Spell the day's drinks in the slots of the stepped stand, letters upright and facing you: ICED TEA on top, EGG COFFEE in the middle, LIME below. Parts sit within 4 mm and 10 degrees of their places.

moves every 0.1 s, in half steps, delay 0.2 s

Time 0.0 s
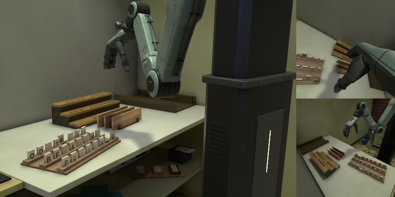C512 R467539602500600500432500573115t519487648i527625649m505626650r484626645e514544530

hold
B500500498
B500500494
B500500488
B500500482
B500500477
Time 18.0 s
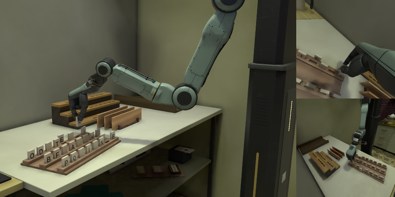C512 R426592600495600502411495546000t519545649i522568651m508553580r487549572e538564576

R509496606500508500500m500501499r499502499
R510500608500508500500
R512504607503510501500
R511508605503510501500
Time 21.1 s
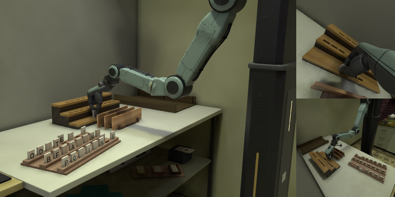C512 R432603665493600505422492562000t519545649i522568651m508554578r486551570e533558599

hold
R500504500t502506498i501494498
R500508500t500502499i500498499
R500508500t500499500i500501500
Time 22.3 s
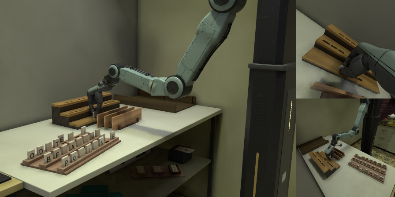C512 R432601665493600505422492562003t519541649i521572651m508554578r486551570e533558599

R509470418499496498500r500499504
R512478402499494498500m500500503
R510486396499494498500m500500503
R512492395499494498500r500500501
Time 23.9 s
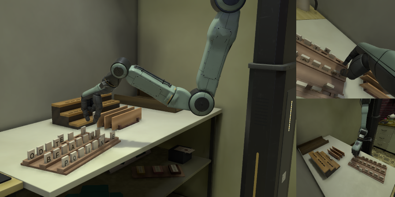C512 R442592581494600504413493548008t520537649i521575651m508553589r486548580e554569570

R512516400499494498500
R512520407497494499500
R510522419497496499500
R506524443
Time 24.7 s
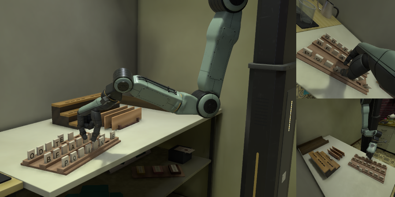C512 R446599547495600503410495543008t520537649i521575651m508553589r486548580e556569564

hold
hold
hold
hold
hold
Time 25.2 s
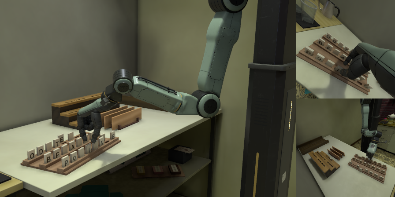C512 R446600547495600502410495543008t520537649i521575651m508553589r486548580e556569564

hold
R500510496
R498522492t500503500i501496500
R498526492t500506500i501493500
R498524497i501493500
R499518498t500506500i501493500
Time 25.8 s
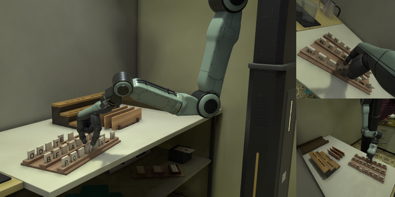C512 R446603546496600502410495543005t520539649i521574651m508553589r486548580e556569564

R500510500t500505500i501493500
R500506500t500501499i500496499
Rt501504498i501494497m500500499r500500499
Rt501507497i501492497m500500496r500500496
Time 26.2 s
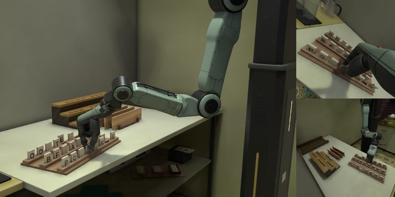C512 R446606546495600502410495543000t520544650i522568652m508553589r486548580e556569564

R500498500i501493498
R500486500i501493498m500500496r500500496
R500474500m500500496r500500497
R500460500m500500496r500500497
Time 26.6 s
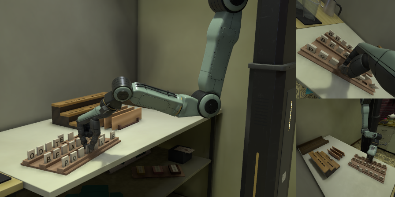C512 R446606546496600502410495543000t520544648i522567651m508553586r486548576e557569564

R499448505m500500496r500501497
R499446526
R497450550500502500500m500500497r500501497
R496460575500504500500
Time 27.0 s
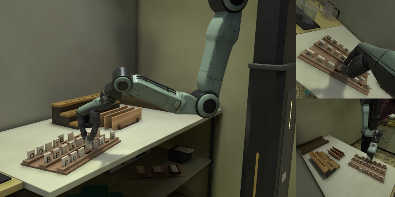C512 R446597547495600502410495543000t520544648i522566651m508553581r486549572e555569564

R492468593500504500500
R494476599500504500500r500501499
R493482602500506500500
R493486602500506500500
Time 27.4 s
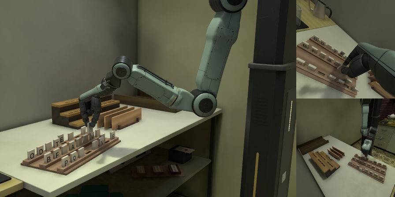C512 R444588564495600502411495545000t520544648i522566651m508553579r486550570e553569566

R493488602502506499500
R494492604503506501500
R494496604503506501500
R493496602501506502500
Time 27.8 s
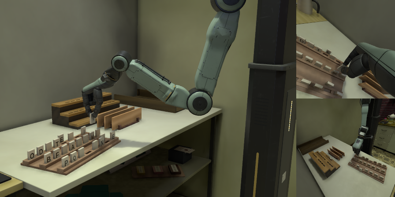C512 R443585587496600502413495549000t520544648i522566651m508553579r486551569e551568571

R493496602500506500500
R494500604502506499500
R494500604503506501500
R494502604501506502500
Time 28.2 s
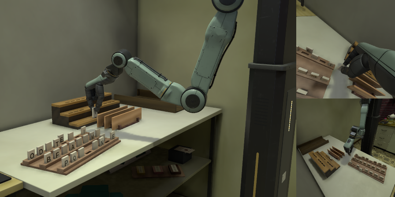C512 R441585610496600502415495552000t520544648i522566651m508553579r486551569e547567577

R493504602501506502500
R493506602503506501500
R494506604503506501500
R493508602500506500500
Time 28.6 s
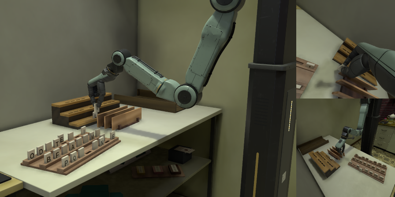C512 R440585633496600502417495556000t520544648i522566651m508553579r486551569e542565585

R493510602501506502500
R495514601503506501500
R494518596
R492520581501504502500
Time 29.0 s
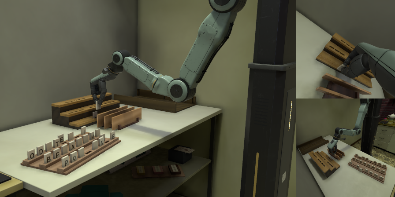C512 R439588656496600503419495559000t520544648i522566651m508553579r486551569e537561594

R495524561501504502500
R497532534
R498538513
R498536501
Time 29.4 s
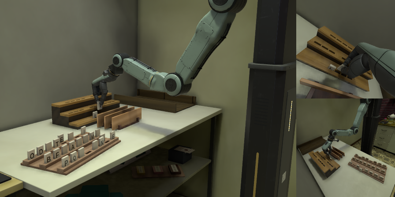C512 R437593673496600503421495561000t520544648i522566651m508553579r486551569e532556603

R501528497
R501516497
hold
hold
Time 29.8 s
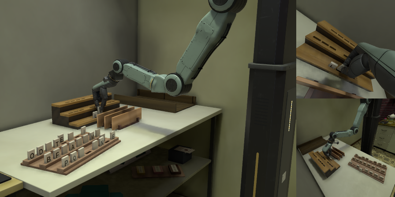C512 R437600673496600503421495561000t520544648i522566651m508553579r486551569e533556604

R500504500499500498500
R498508501500498496500
R498512501
R500514500500500500500
R500508500
